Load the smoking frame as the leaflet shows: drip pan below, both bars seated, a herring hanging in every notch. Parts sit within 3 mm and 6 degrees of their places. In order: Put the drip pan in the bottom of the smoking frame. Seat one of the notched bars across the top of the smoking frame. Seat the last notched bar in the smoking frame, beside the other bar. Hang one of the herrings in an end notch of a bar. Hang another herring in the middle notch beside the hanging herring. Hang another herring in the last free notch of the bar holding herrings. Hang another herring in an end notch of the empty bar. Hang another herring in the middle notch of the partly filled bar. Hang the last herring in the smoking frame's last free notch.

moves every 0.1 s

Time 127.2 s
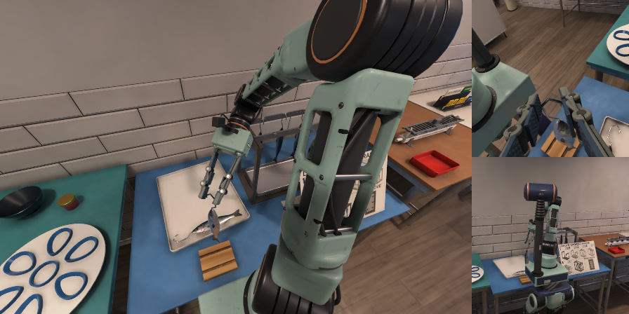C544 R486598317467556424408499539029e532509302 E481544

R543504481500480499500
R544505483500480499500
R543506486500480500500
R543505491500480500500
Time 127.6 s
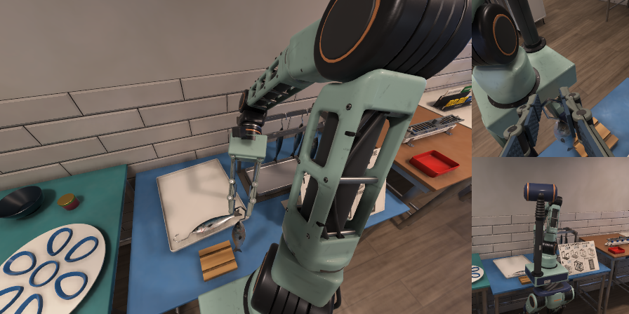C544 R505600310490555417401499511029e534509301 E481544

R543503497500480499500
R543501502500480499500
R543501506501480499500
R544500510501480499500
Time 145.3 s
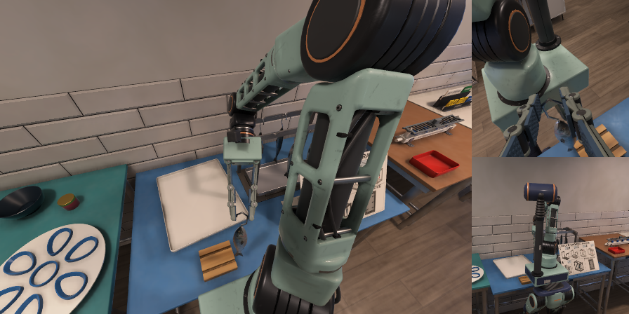C544 R505600307502555417400499497029e530508301 E481544

R531503500501481500500
R529502504501480500500
R527501508500480499500
R526500512500481499500
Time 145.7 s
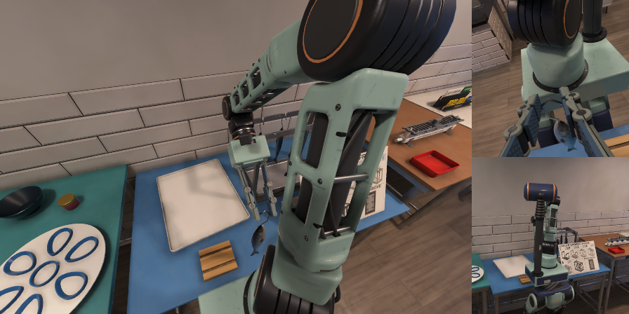C544 R518601309527555421405500468029e529508301 E481544

R525498516500481500500
R524497519500481500500
R522495523501481500500
R521492526501480500500
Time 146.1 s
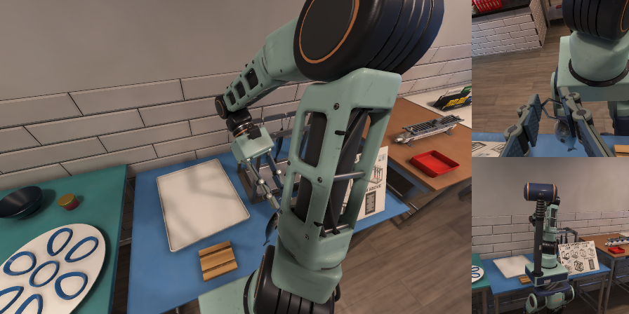C544 R529599318548556432418500442029e529509303 E481544

R520488527500480500500e502501500
R518486529500481500500
R518481532500481500500
R517477533500481499500
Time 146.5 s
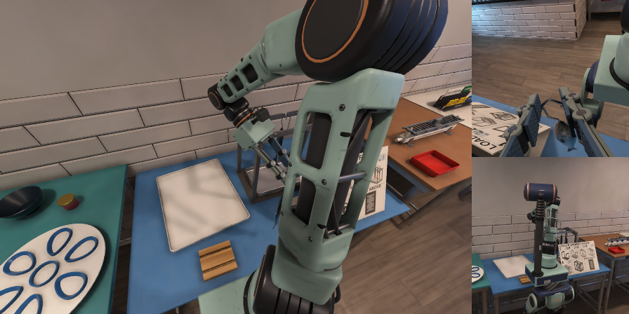C544 R537592332565556449438499421029e529508302 E481544

R515472535501481499500
R513468537501481500500
R511464536501481500500
R509460537500482499500
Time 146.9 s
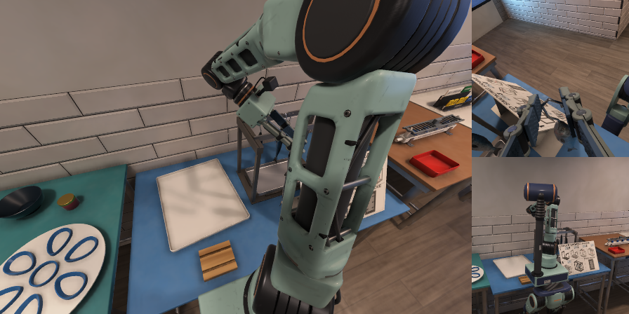C544 R542577348576557469463500407029e528507297 E481544

R507458536500484499500
R507457535501485499500
R507456531501486499500
R506454528501487499500
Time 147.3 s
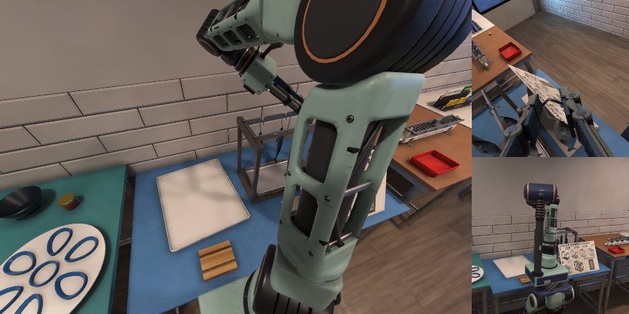C544 R545558363581557487484500401029e526505294 E481544

R506451526501488499500
R506450522501489499500
R504449518501488499500e501498495
R502448516500488499500e500498495
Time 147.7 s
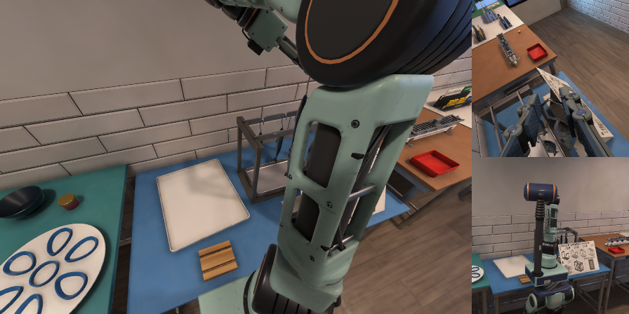C544 R547536372582557501501501400029e526505291 E481544

R497448516500487499500e497499498
R489451519501485499500e497500501
R482463524501483498500
R477476529501481498500
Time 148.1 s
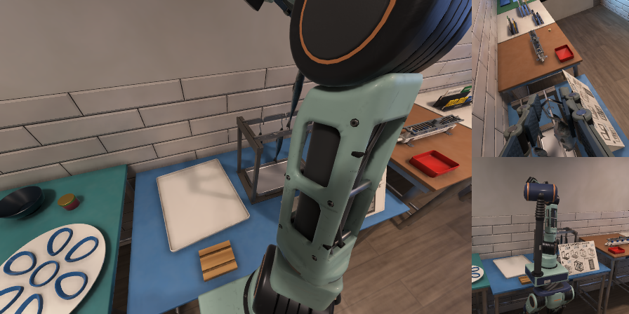C544 R542517381580556520524501403029e525505293 E481544

R475486529501481499500
R476492524501482500500
R482496517501486500500
R488498511501490500500
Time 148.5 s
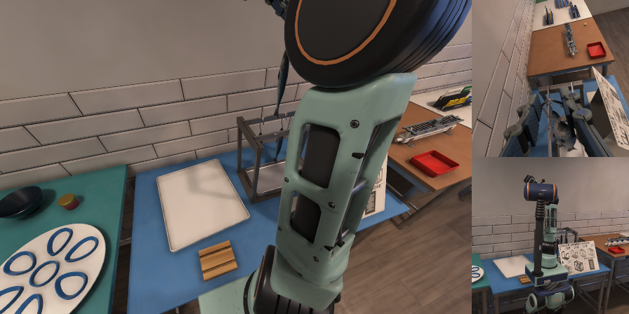C544 R533514390573556539546502411029e524505292 E481544

R494500506501495500500
R498500501500498500500
hold
hold
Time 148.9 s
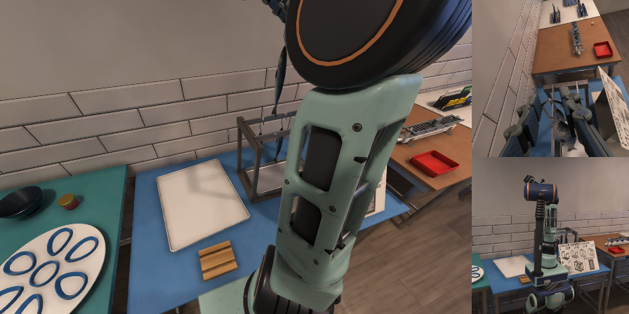C544 R532514391572556541549502413029e524504291 E481544

R500511501
R500523501
R500534501500499500500
R499542501
